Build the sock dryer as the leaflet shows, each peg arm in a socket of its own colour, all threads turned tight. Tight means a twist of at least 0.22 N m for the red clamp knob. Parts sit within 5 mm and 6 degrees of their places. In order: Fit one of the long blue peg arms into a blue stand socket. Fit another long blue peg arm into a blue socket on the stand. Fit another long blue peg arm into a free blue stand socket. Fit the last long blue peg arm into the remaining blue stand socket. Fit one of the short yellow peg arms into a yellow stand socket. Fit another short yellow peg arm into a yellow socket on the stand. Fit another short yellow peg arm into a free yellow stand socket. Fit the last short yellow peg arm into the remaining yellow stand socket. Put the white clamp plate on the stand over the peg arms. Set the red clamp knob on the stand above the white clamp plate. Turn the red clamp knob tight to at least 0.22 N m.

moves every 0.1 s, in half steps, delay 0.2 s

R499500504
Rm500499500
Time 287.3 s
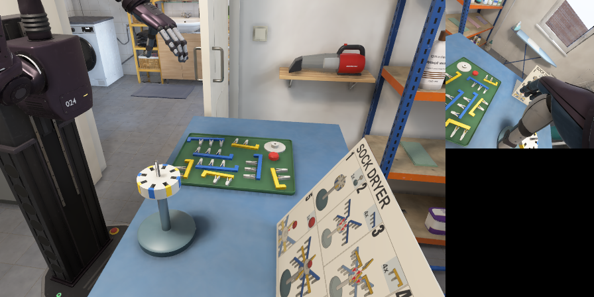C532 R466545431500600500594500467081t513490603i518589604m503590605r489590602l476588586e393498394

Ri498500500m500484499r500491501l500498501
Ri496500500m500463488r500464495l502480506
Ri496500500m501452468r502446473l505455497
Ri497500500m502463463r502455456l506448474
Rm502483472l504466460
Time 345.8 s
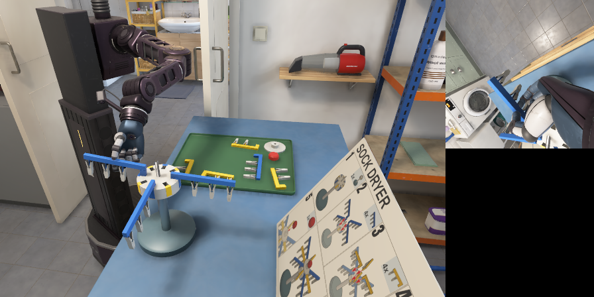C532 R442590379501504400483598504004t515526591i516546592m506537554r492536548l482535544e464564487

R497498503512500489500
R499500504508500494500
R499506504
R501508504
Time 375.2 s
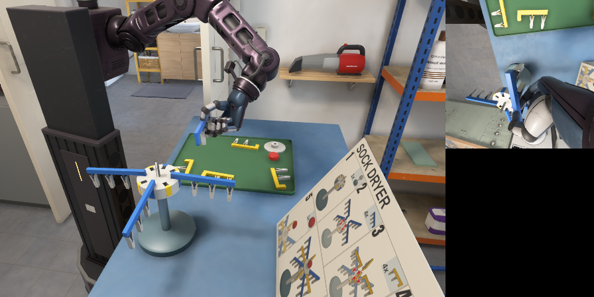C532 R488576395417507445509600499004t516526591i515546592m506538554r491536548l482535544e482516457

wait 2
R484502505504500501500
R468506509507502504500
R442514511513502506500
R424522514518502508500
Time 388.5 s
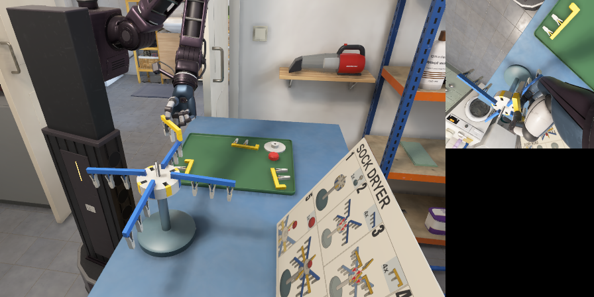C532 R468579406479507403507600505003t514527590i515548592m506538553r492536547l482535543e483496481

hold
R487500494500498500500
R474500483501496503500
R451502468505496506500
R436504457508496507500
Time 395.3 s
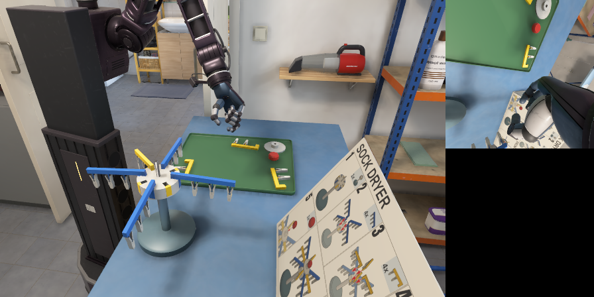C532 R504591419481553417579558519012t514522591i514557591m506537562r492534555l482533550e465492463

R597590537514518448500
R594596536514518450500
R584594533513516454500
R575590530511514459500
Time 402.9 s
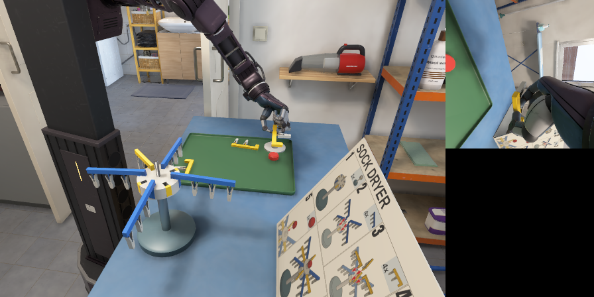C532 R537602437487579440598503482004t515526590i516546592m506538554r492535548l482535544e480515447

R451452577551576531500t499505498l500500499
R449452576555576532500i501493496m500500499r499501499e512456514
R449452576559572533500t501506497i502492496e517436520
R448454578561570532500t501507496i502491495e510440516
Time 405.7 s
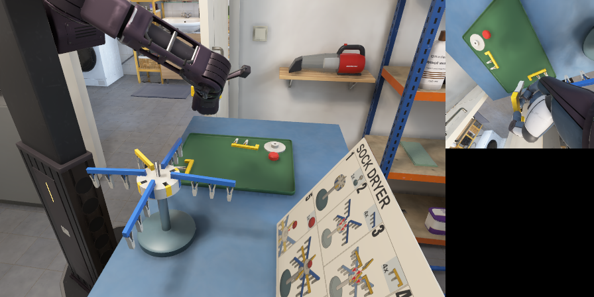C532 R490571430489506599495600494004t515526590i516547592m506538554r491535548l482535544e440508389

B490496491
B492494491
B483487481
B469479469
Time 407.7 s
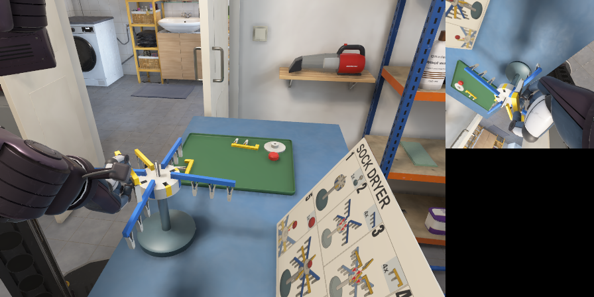C532 R461571347520506598493600495003t515526590i517546592m506537555r491535548l482535544e399508320

R508504509498500499500
R518510516496498499500
R535518530494498498500
R548526540492498498500
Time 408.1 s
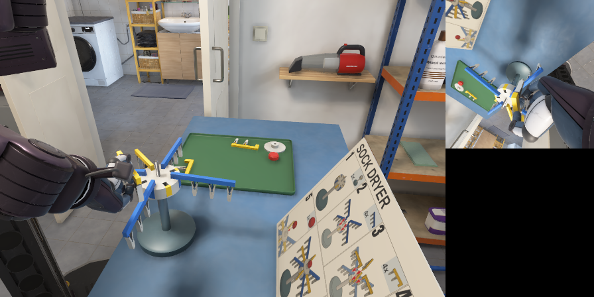C532 R462572348520507598493600495003t515526590i517546592m506537555r491535548l482535544e399508320

R556534547491498495500
R555538547491496495500t500503499i500494497
R544542539t500504498m500501499
R533542529496500499500t500505498i500493496r500501499
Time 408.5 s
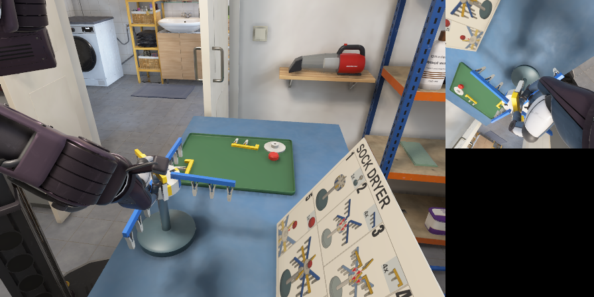C532 R472578355518511598496599490003t515526590i517546592m506537555r491535548l482535544e407510320

R518540516t500506497i501492495m500501498l500500499
R510536509t501507497i502491495
R503526505t501506497i502492495r500500499
R501516504t500503499i501494497
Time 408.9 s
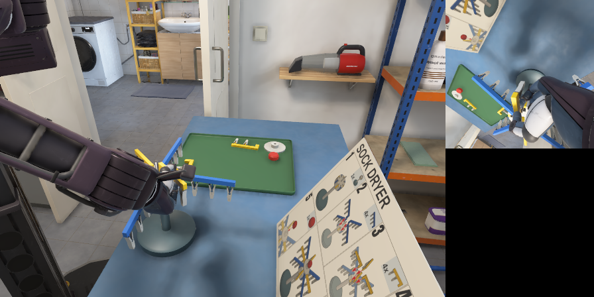C532 R478586360517512598497599488004t514526590i515546592m506538553r491536548l482535543e416515320

R499508504t500502499i500496498m500500501
Rr500500501l500500501
Ri501496497m500499501
R501498503m500499501
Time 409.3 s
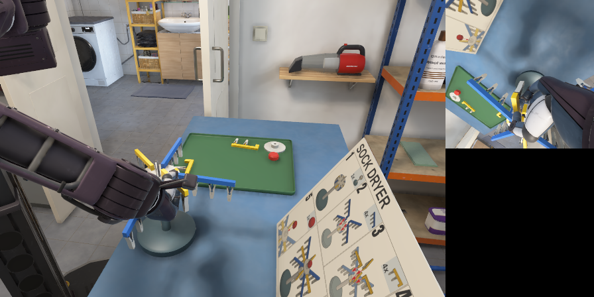C532 R478590360517513598497599488004t514526591i516546592m506538553r491536547l482535543e418517320

hold
hold
R500502500500498500500
R498504499503498499500e496518501
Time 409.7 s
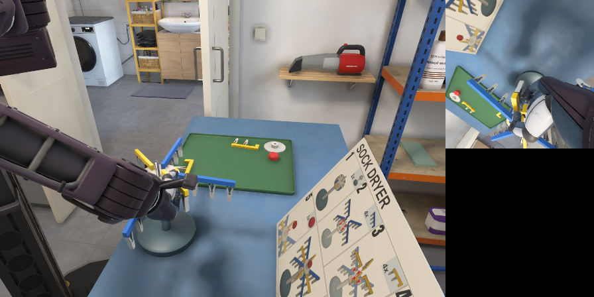C532 R478590360517513598497599488003t514526590i516546592m506537554r491536548l481535544e418517320

R498506499e489524501
R497506501e489520501
R499510502e497512501
R501512503
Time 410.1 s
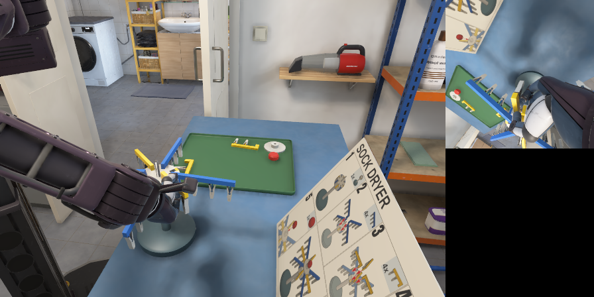C532 R478591360516511598498599489003t514526590i516546592m506537554r491536548l481535544e417520320

R501512504
R501508504
R501504504
hold
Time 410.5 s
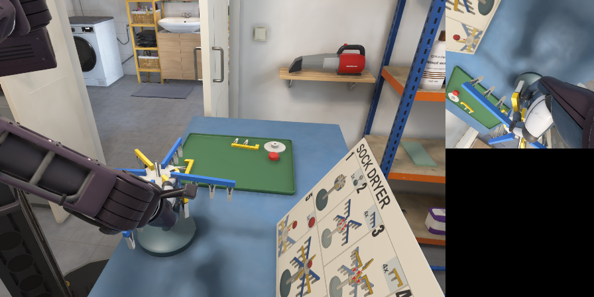C532 R478593360517511598497599489003t514526590i516546592m506537554r491536548l481535544e417522321

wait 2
R499502502
R499506502501500503500e501518503
R499508504e497526503
R501510504504498501500e501528504
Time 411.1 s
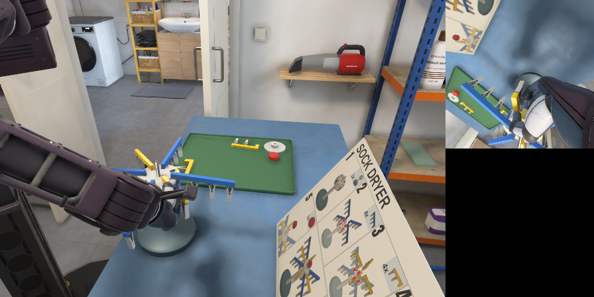C532 R478593360517511598497599489003t514526590i516546592m506537554r491536548l481535544e417522321

R499510504504498501500e499520504
R499508504t500503498e503518503
Ri500496498e499512502
Rt500502499i500497499
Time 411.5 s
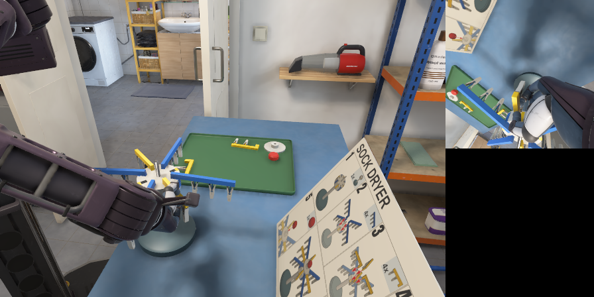C532 R478595360515509598496600491003t515526590i516546592m506537554r491536548l481535544e417527321

Rt500501500i500499500
R501500504t500499500i501501500
Rt499496500i500503499
Rt499494500i500505499
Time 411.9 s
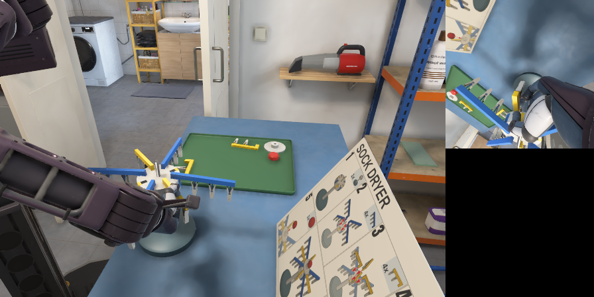C532 R478596359515509598496600492004t515526590i516547592m506537554r491536548l481535544e416528322

Rt499493500i499510499m500500504r500500501l500500502
Rt500499500i499508500m500500505r500498505l501499504
Ri499505500m500499506r500499504l500499503
Rt500503500m500500504r500500503
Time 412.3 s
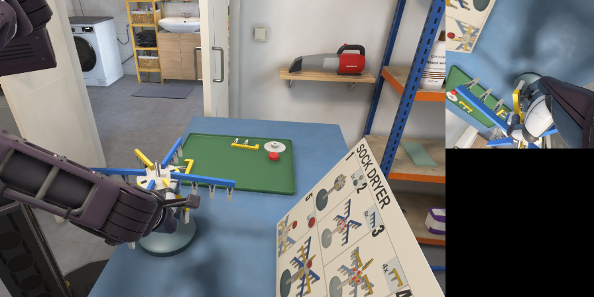C532 R478596360515509598496600492012t514520590i516552591m506537555r491536548l481535544e416528322

Ri499500500m500500503r500500502l500500501
hold
Rl501500501
Rr500500501l500500501
Rr500500501l500500501
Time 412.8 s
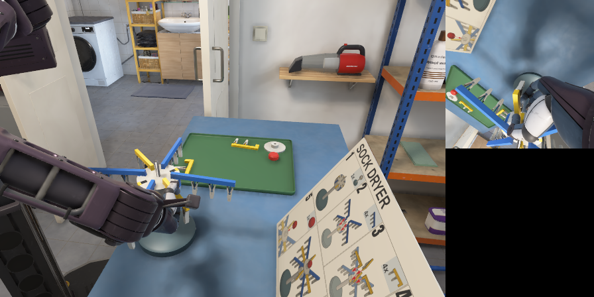C532 R478596360515509598496600491012t514522590i514557591m506537562r491535554l482534548e416528322

R500500500l500500501
R498500493e497508501
R497490484r500499501e485512502
R494476473e484506499
R493452468e478484495
R496428474
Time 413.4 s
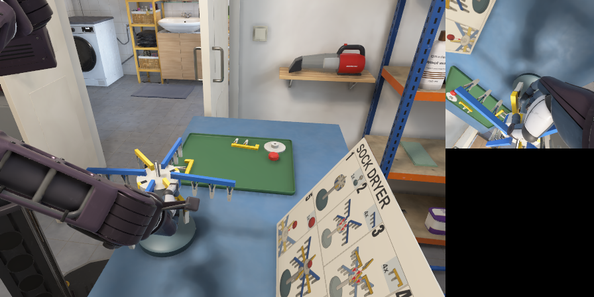C532 R477596358515509598496600491012t514522590i514557591m506537562r491534555l482534549e415529322

R498422485
R499436496e494460494
R499460502
R501482504
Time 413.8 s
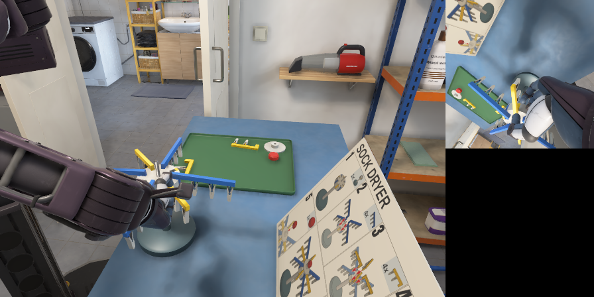C532 R477584352516510598496599491012t514522590i514557591m506537562r491534555l482534549e410523320

R501494504502500501500
hold
hold
Rt500499501i500501502m500500501
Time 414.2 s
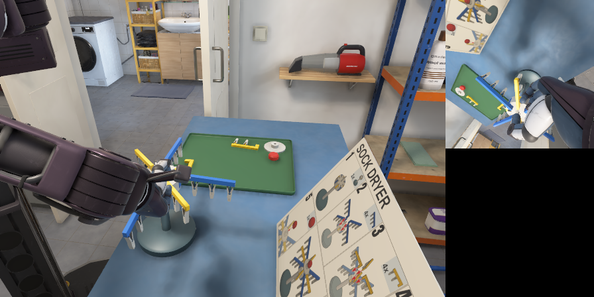C532 R476578352515509598496600491012t514522590i514557591m506537562r491534555l482534549e410519320

Rt500495507i500508509m499501510
Rt500483514i500520514m498512530
Rt500475513i504527511m499531540
Rt500473506m500549532
Rt498482500i505509500m501539515
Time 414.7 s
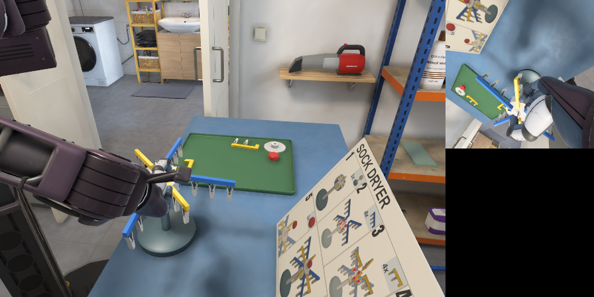C532 R476578352515509598496600492023t514517597i514566601m505537574r491534555l482534549e410520320

Ri503505499m501525502
Rm501511499
hold
hold
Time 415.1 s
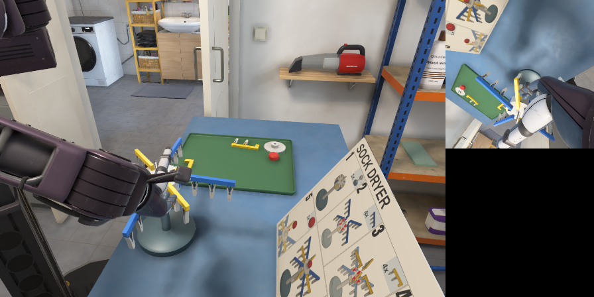C532 R476578352515509598496600492081t513490604i519586605m505584606r491534555l482534549e410520320

R501498503498498499500t500502500i500499500m500499500l501499501
R499498504494494492500t500516501i500485501m500488500
R498496508488486484500t500516501
R494496511479470468500t500514500i500487500m500488500
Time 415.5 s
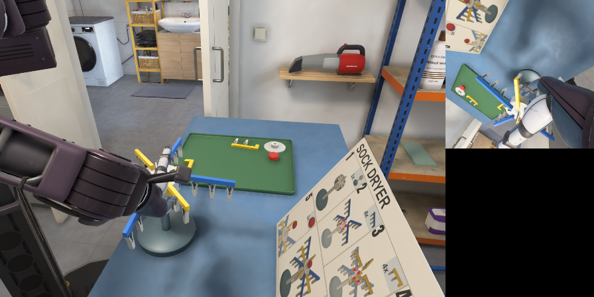C532 R476578352515509598496600492081t513490603i520589604m505589605r491534555l482533549e410519320

R494494513469454452500t500512500i500489500m500488500
R493496515462442442500t500513500i500488500m500488500
R493498517459438439500t500514500i500488500m500488500
R493502517459434437500i500489500m500488500
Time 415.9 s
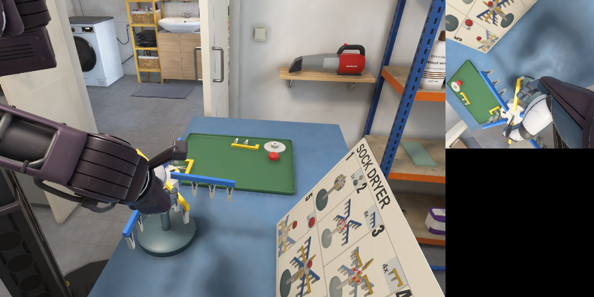C532 R475578353499521598519596480053t513508604i520572605m505575605r492534556l482533550e408519320

R495504515459432437500t500503500i500495500m500490500e480512502
R500506515460428439500t500502500i500496500m500495500e480518502
R502506515460428441500t500500499m500499500
R505508518462428442500t500506499i500496499m500498499r500500499l500500499
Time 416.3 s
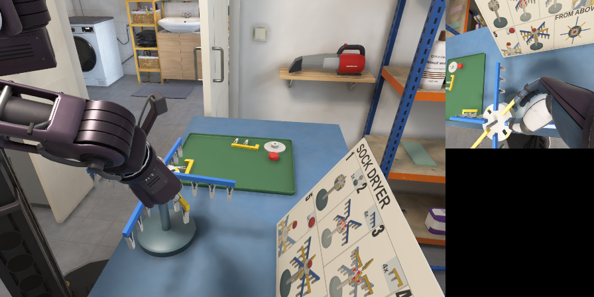C532 R473580355474553581568570476026t513520604i520558605m505560605r492534556l482533550e404519320

R506510521464428442500t500501500i500499500r500501500l500501500
R507510523464430442500t500506499i500497499m500496499r500500499l500500499
R507512523464430442500t500497501i500501501m500501501r500500501l500500501e488522505
R509512524465432445500t500504500i500498500m500499500r500500499l500499500e491508501
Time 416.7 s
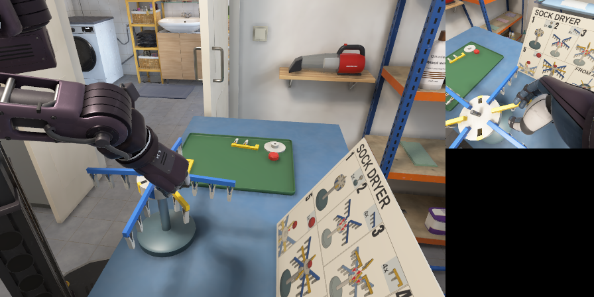C532 R473582357469583547595532504020t513523604i520555605m505557605r492534555l482533549e401521320

R511512526468438448500t500498501i500502501m500501501r500500501l500500501e500498500
R508508521477454461500i500501500e507484498
R505506516484470476500e509482497
R503502509493484489500e509484497
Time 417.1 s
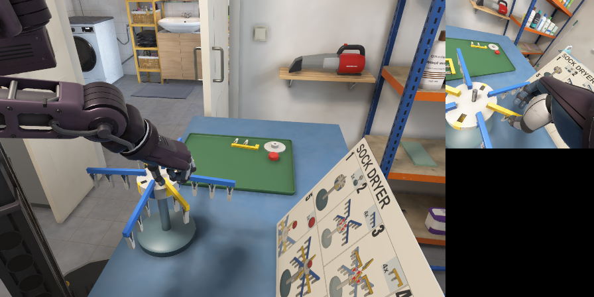C532 R476585360491598515589501545018t513525604i520555605m505556605r492534555l482533550e400523321

Rt500499500e507490498
Rr500500499
hold
hold
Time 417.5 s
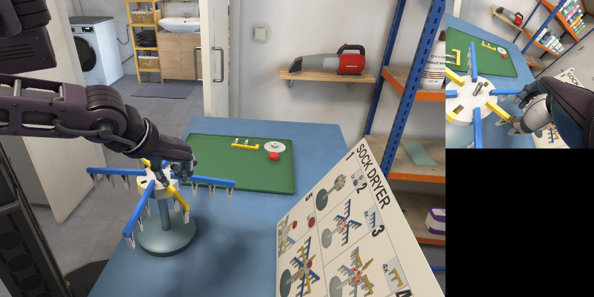C532 R477586361500600508582495558021t513523605i520556605m505557605r492534556l482533550e401520320

R499504504
R499510504
R501518504
R501524503
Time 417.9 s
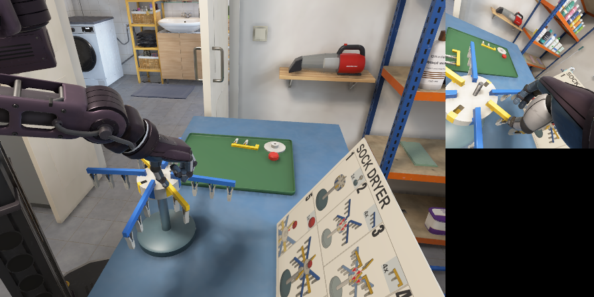C532 R477586361500600508582495557022t513522604i520556605m505557605r492534555l482533550e401520320

R501528503
R499528502
R499522504
R499514504
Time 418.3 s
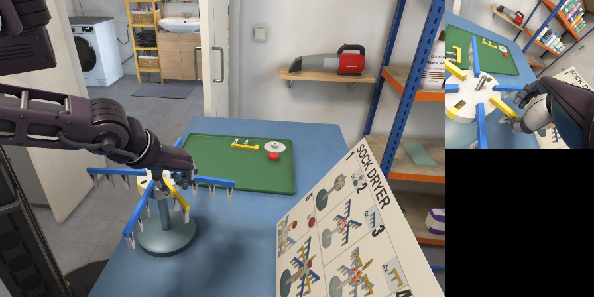C532 R477592361500600508582495557022t513522604i520556605m505557605r492534555l482533550e403521320

hold
hold
hold
Rt500505500i500495500m500495500
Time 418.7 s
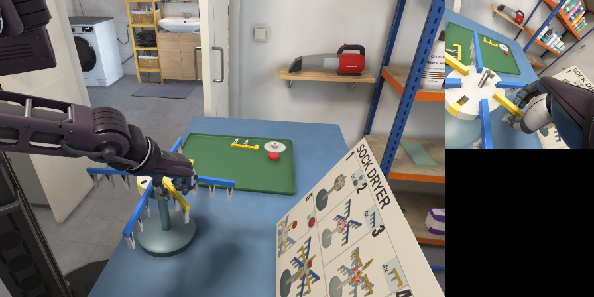C532 R476594361500600508582495557022t513522604i520556605m505557605r492534555l482533550e403522320

hold
Rt500505500i500494500m500494500
Rt500505500i500494500m500494500
Rt500504500i500494500m500494500
Rt500504500i500494500m500494500
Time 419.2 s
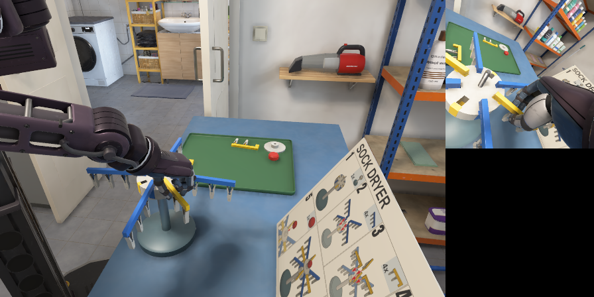C532 R476594361500600508582495557012t513527605i520551606m505551606r492534555l482533550e403522320

Rt500501500i500494500m500494500
Rt500505499i499497499m500498499
Rt501510497i499496498m500497497r500500498l500500498
R499502502t501514495i498495497m499496496l501500498
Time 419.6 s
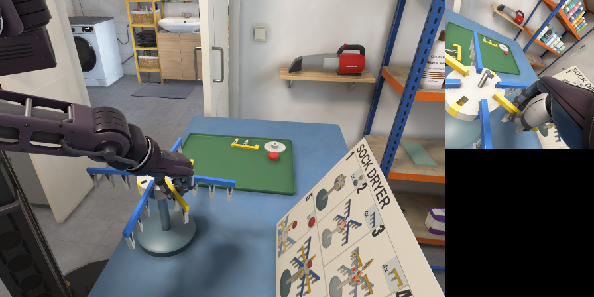C532 R477594361500600508582495557006t513528605i520546607m505546607r492534555l482533550e403522320

Ri499496497r500500497
Rl501501498
Ri499495497r500500498l501500498
Rt501511496i499494497r500500498
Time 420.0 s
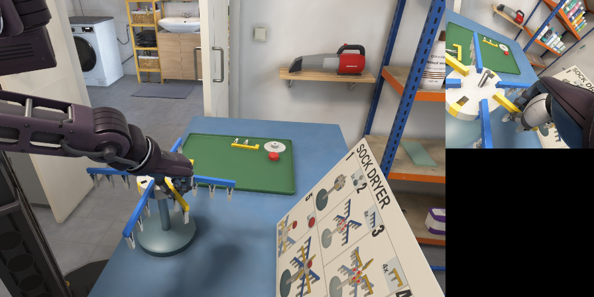C532 R476594361500600508582495557004t513530604i520546607m505547605r492534553l482533548e403522320

Ri499493497r500500498l500500498
hold
R503496505496498499500r500500498l500500498
R505490506494496498500
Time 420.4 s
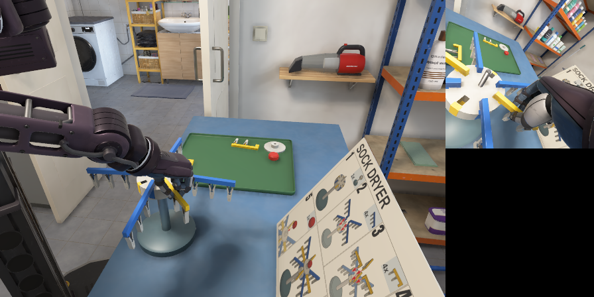C532 R476594361500600508582495557004t513531604i520547605m505547605r492534551l482533546e403522320

R503488505
R501486504r500501498l500501499
R501486503e496502501
R501488503
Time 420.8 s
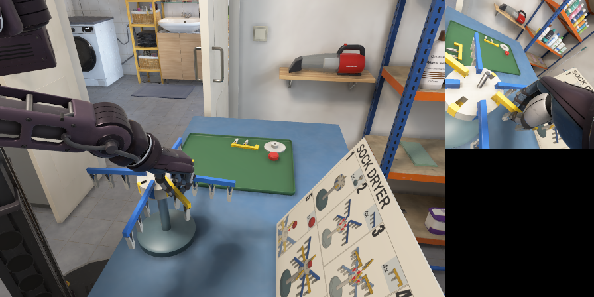C532 R477593361501600506581496559004t513530604i520547605m505547605r492533549l482533544e404521320

R501488504501500503500
R499488504
R499486504m500495498r500501499l500501499
R501488503
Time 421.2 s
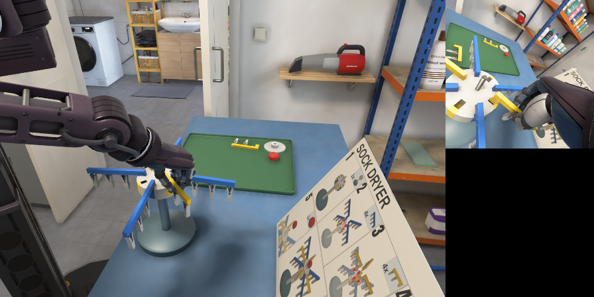C532 R477590361500600506581496559004t512530604i520546605m505547605r492534548l482534544e403521320

R501492503
hold
hold
R501498504
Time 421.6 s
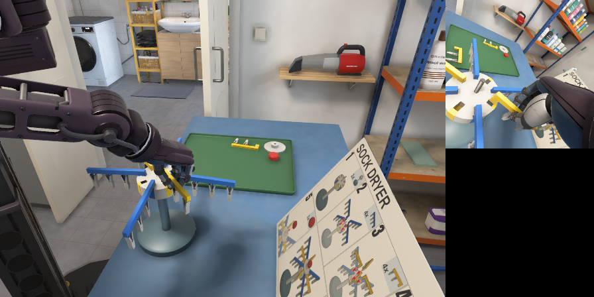C532 R477588361500600506581497559004t512530604i520546605m505547605r492535547l482535543e403520320

R501486504
R501468504500496500500
R500444513500484500500
R504428522499470497500e504490499
R507430538497446497500e526500498
